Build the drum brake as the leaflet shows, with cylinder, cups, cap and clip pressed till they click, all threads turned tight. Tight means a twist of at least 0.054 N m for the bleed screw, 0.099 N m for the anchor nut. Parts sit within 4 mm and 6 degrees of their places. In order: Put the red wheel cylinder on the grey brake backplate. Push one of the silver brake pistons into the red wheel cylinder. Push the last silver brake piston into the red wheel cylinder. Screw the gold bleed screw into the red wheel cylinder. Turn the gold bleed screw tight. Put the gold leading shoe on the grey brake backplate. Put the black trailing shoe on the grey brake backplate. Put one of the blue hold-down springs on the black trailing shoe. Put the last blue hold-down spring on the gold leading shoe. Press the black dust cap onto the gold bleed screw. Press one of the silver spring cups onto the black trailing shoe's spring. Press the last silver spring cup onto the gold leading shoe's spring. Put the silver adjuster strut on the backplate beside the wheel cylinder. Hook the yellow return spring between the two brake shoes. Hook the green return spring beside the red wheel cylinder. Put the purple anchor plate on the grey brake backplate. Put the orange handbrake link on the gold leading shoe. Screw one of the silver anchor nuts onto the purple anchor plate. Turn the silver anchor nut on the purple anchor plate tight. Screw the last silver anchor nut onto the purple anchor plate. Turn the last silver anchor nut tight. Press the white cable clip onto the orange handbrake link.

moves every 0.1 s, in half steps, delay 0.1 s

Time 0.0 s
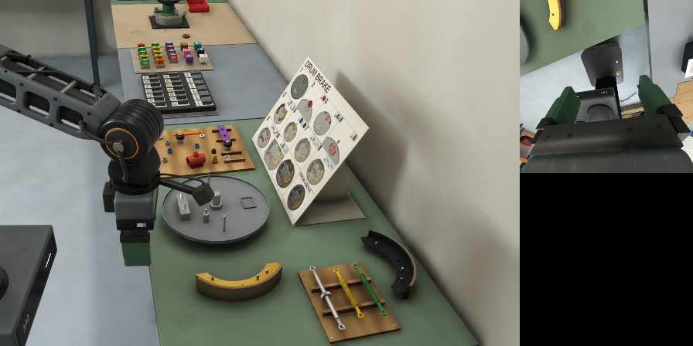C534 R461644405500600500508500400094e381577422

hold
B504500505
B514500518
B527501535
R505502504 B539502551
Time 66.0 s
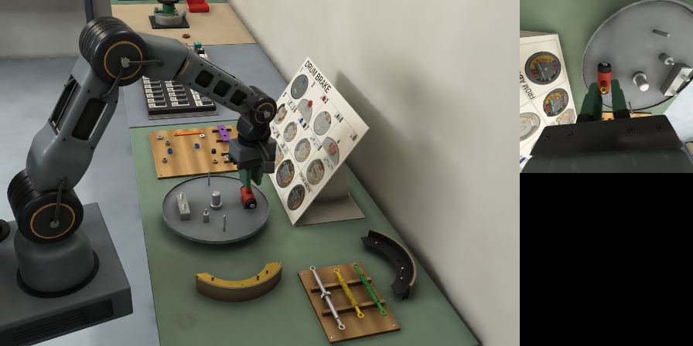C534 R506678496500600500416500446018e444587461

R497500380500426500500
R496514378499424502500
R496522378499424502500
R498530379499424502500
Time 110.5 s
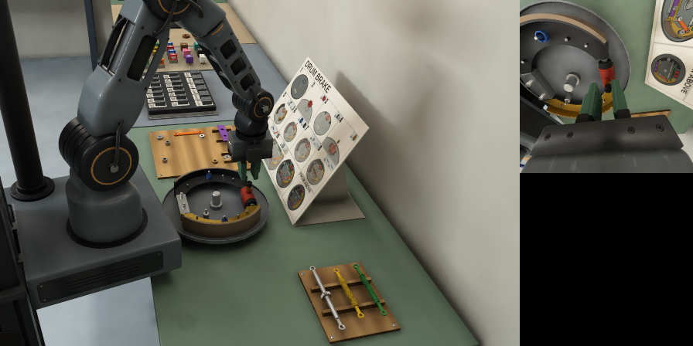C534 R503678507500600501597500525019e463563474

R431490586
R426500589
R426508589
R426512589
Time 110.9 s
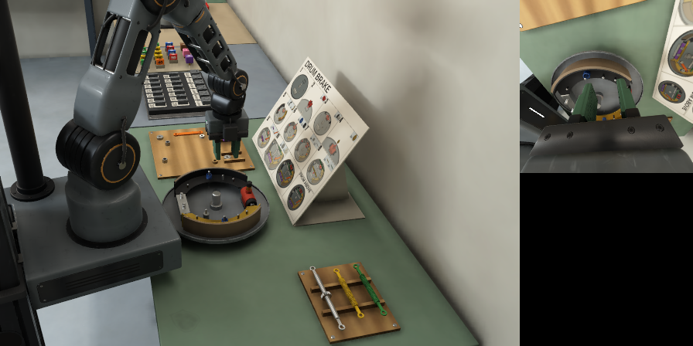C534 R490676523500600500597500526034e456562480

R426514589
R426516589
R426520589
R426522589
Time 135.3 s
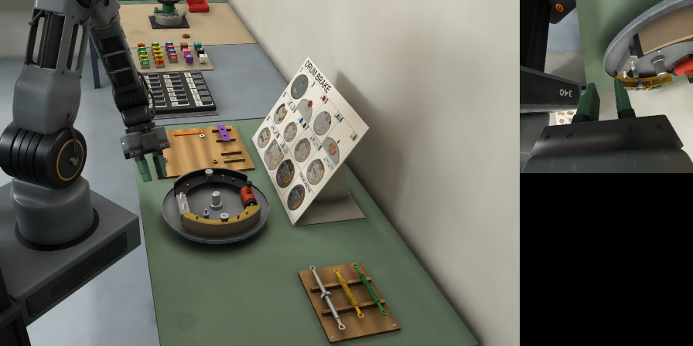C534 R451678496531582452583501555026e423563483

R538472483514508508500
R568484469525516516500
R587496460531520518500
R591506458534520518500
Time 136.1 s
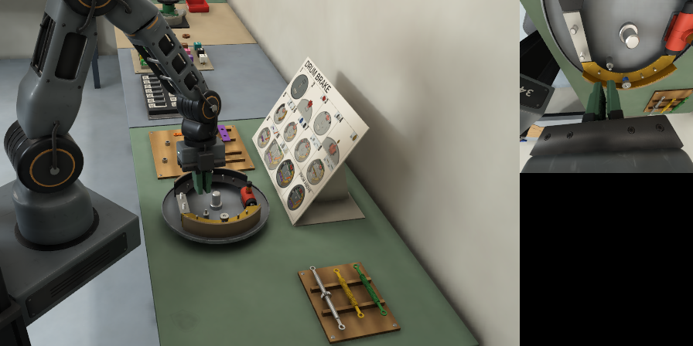C534 R481676483504599486594501534007e434559465

R554532478521512506500
R527530490510506503500
R508518499
hold
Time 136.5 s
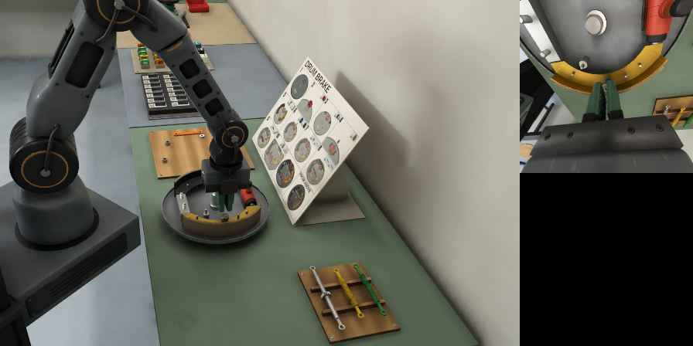C534 R491683479499600500597501526007e446563462

hold
hold
hold
R500510500
R500518500501500498500
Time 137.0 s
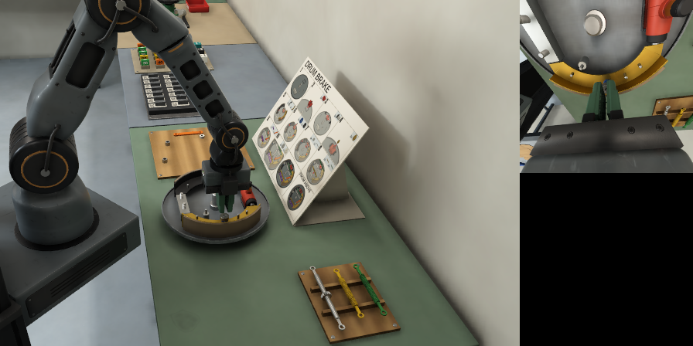C534 R491683479500600500597500526007e446564463

R500520500
R500516500
R500514500
R500516500
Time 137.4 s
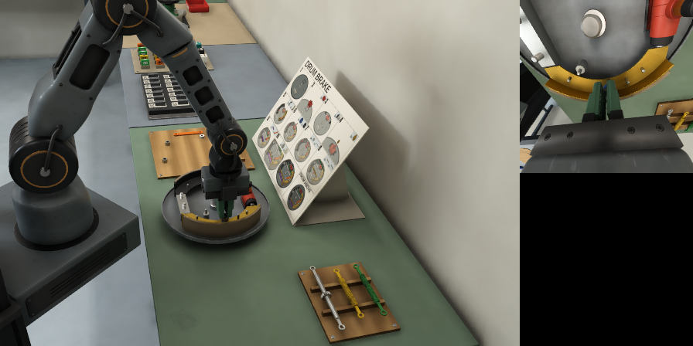C534 R491686479500600500597500526007e449565463

R500520500
R500526500
R500528500
R500532500
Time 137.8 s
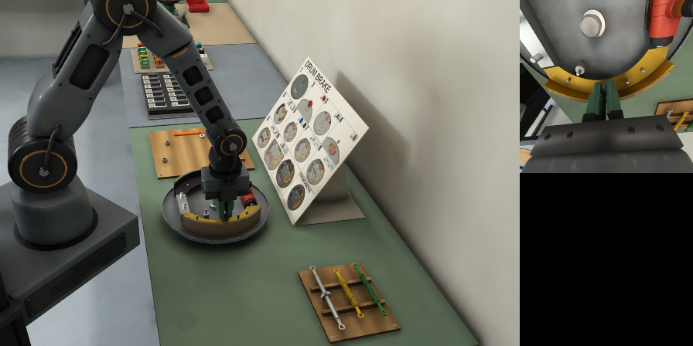C534 R491687479501600500597499526007e450566464

R500534500
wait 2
R500524500
R500512500
R500502500
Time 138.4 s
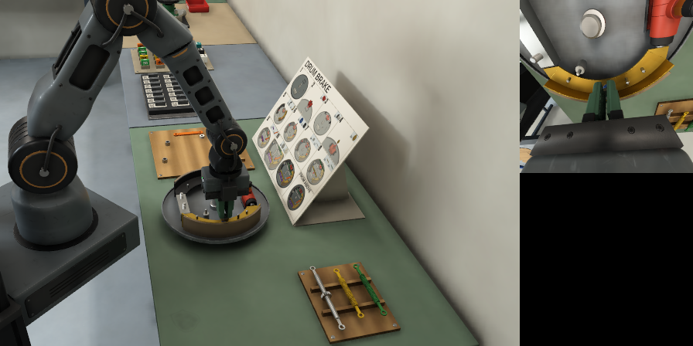C534 R491687479501600500597500526007e449566464

R500494500502500501519
R500492500
R500494500
hold
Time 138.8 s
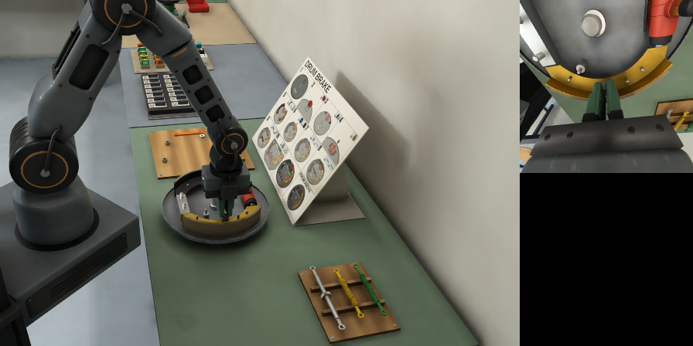C534 R491685479500600500597500526007e448565463

hold
hold
hold
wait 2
R500506500
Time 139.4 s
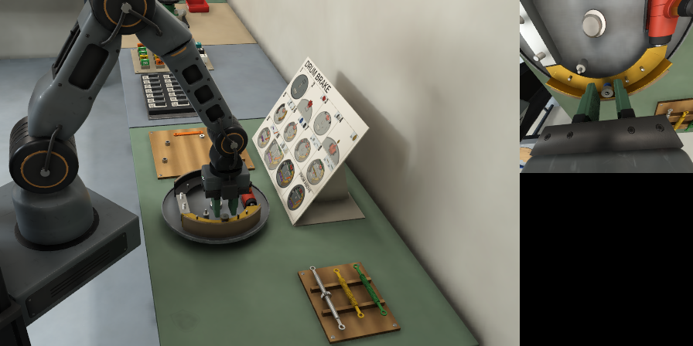C534 R491685479500600500597500526026e448565463

R500510500
R500512500
R500512500
hold
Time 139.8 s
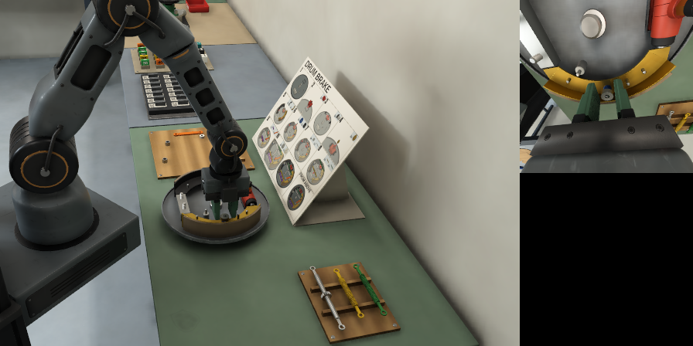C534 R491687479500600500597500526026e450566464

hold
R500500500500500500483
hold
hold
hold
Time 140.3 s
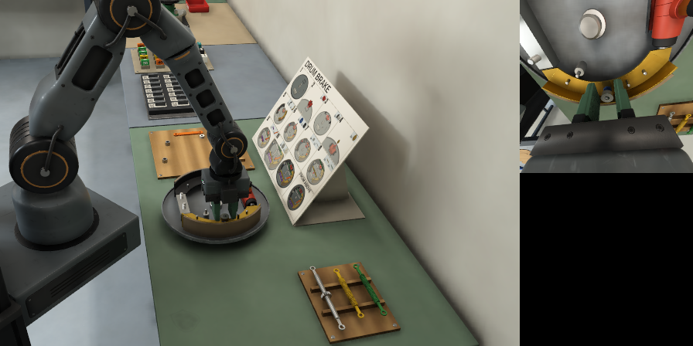C534 R491688479500600500597500526025e450566464

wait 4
R502498501
R502494501
R502494501500500500500
hold
hold
R502494501500500500510
R502494501500500500508
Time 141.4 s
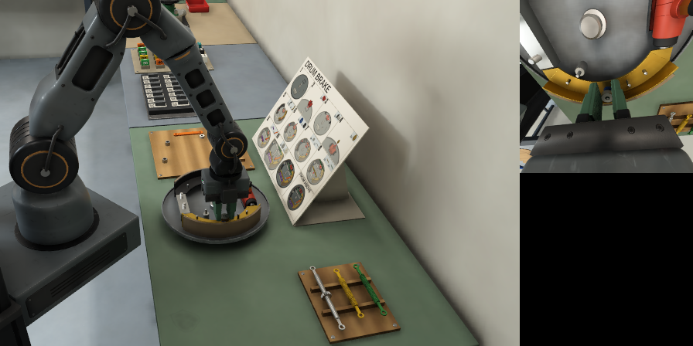C534 R491688479499600500597501526018e450566464

hold
hold
hold
hold
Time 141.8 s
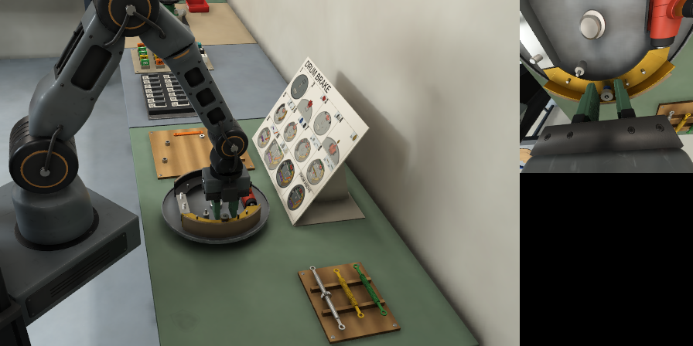C534 R491687479499600500597501526026e450566464

R501492498
R504474495
R522470477
R553480449500500500497
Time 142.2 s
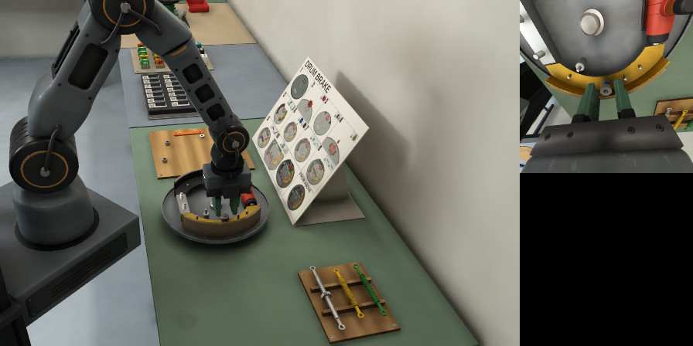C534 R492684478499600500597501526026e448565463

R577490430
R583498422
R583506422
R583510422
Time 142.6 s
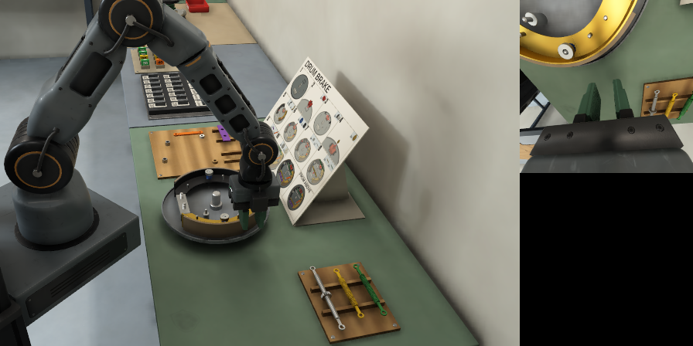C534 R509682463499600501597501526023e454567456

R584512421
R584512421
R583516422
R583520422
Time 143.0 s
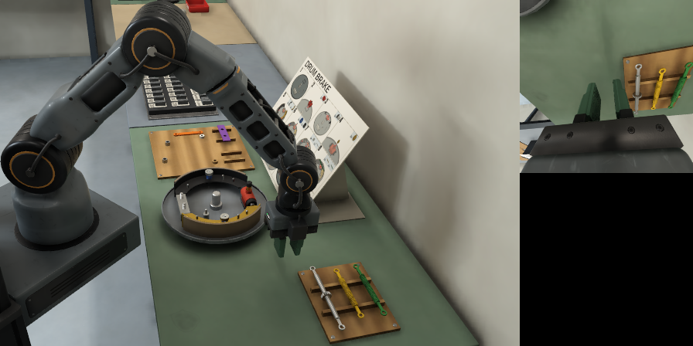C534 R525684448499600501597501526023e465576449

R583524422
R579528427
R562532444
R534536468500500497500
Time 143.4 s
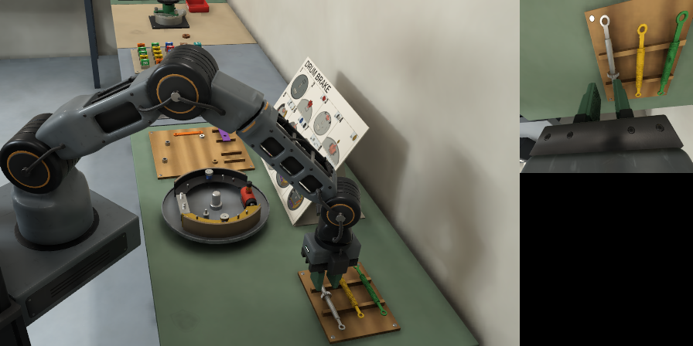C534 R543689431499600501597501526023e476590440

R513528490
R504514498
hold
hold
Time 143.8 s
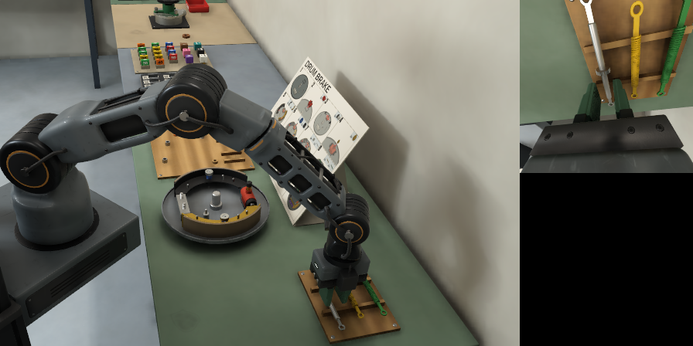C534 R548694427500600501597500526023e480597438

hold
R500514500
R500528500
R500528500
R500520500
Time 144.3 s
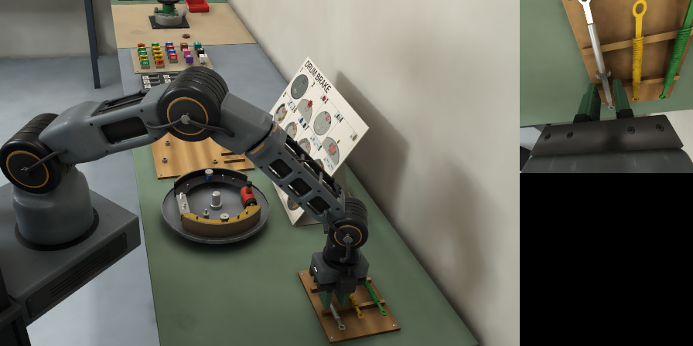C534 R548697427500600501597500526023e481598438

R498512499
hold
hold
R500500500500500500477
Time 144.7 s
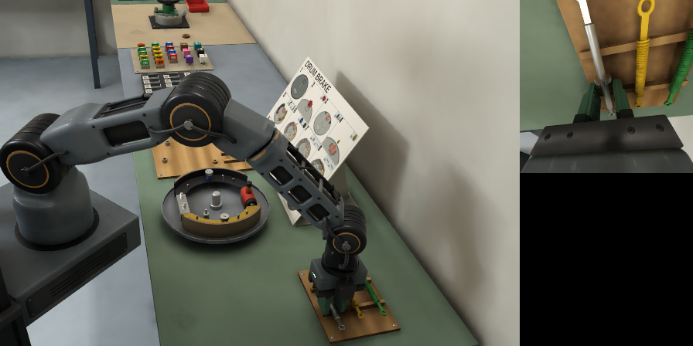C534 R548700427500600501597500526023e482600438

hold
hold
hold
hold
hold
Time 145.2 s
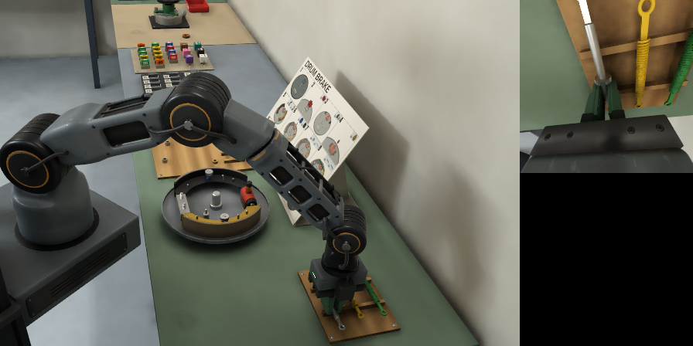C534 R548700426500600501597500526009e482600438

hold
hold
R498480503
R493462510
R473454537
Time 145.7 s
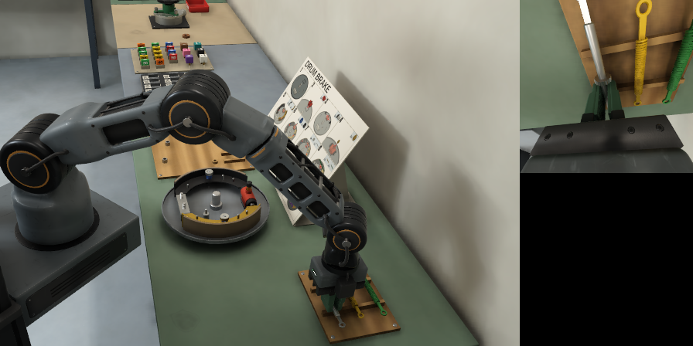C534 R548698427500600500597500526009e481599438

R450454567
R439456585
R434462588
R434468588
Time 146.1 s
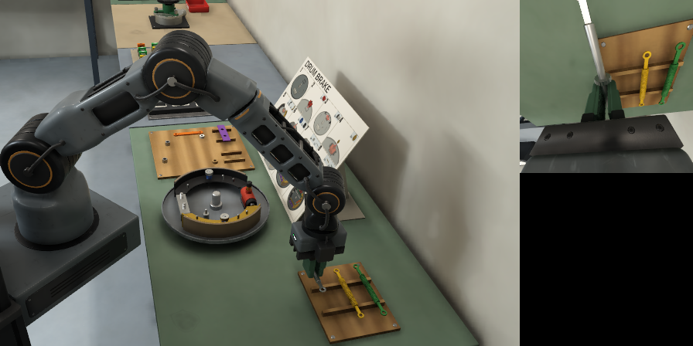C534 R537688442501600500597499526009e474586444

R433470590
R432474591
R432476591
R433480593
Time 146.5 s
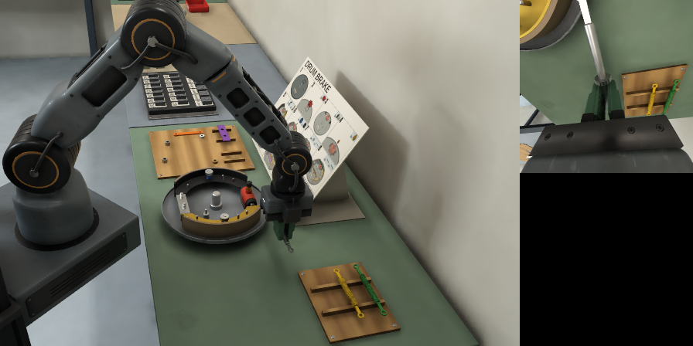C534 R521682461500600500597500526009e463574454

R432484591
R431490593500498500500
R432498591
R434514588
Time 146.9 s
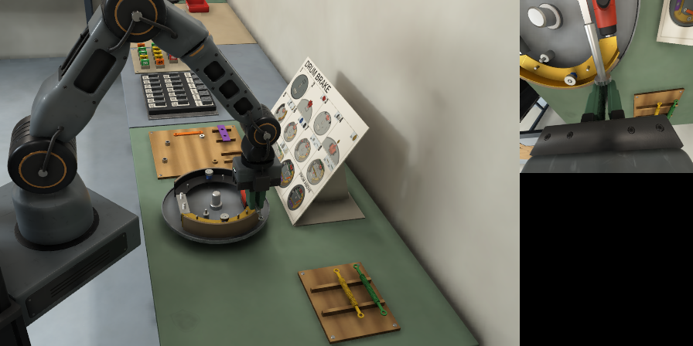C534 R508679479501600500596499526009e453568462

R444530578502500501500
R466540549
R486540519
R498524503
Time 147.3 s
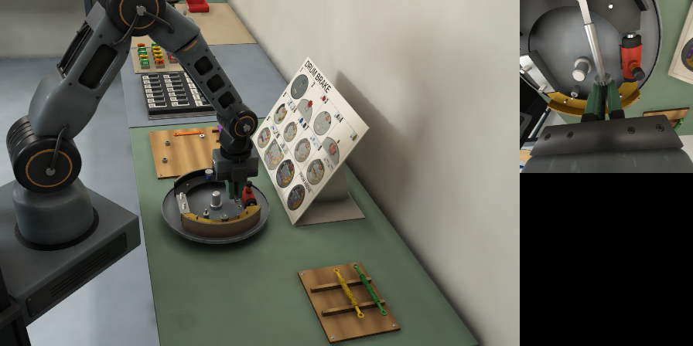C534 R496686495500600500596500527009e451568470

R500508500
hold
R500500500
hold
hold
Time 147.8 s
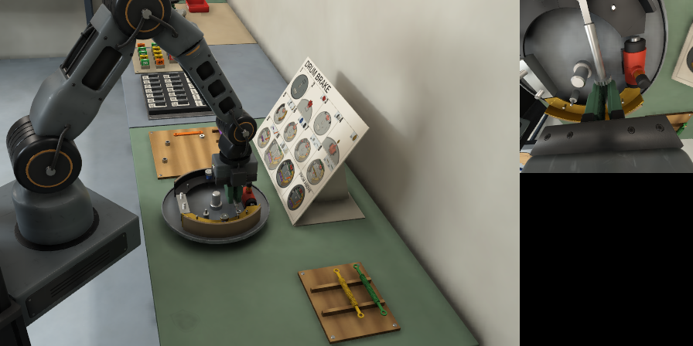C534 R496688495500600500596500527009e452570472

R500504500
R500510500
R500512500
R500512500
R500514500
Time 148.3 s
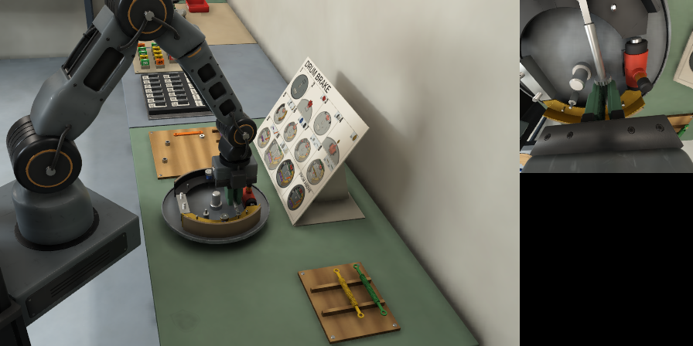C534 R496690495500600500596500527009e454571472

R500516500
R500510500
hold
R500500500
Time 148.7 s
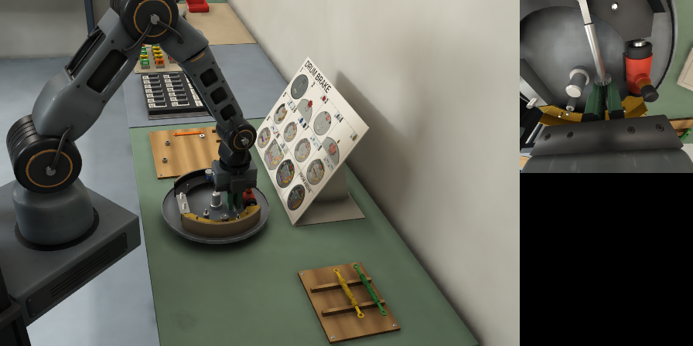C534 R496693495500600500596500527009e455572473

hold
R500500500500500500510
R500500500500500500507
hold
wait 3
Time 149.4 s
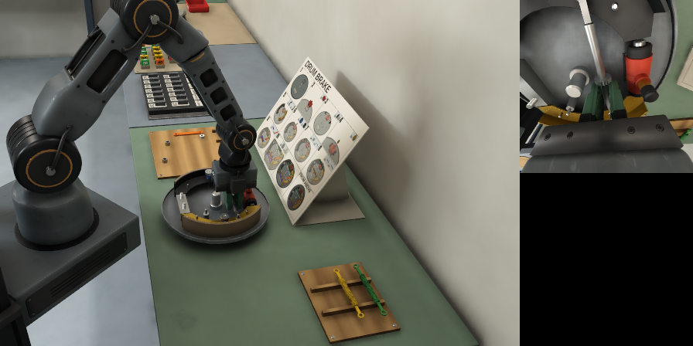C534 R496693495500600501596500527013e455572473

R500498500
R500482500
R502462497500502500500
R514436485500510500500
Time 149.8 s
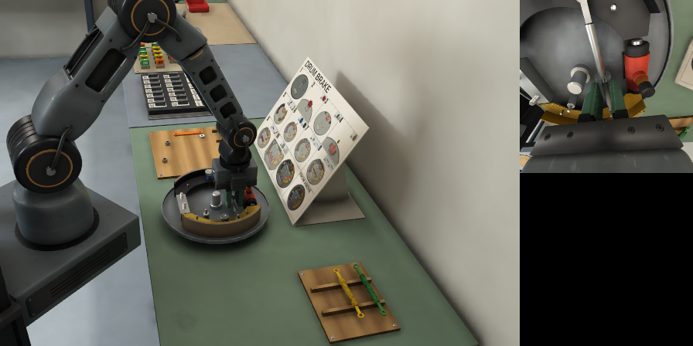C534 R496690495500600501596500526016e454571473

R529418472500522500540
R547424453499536502540
R564444438499546502540
R574464428500554500540
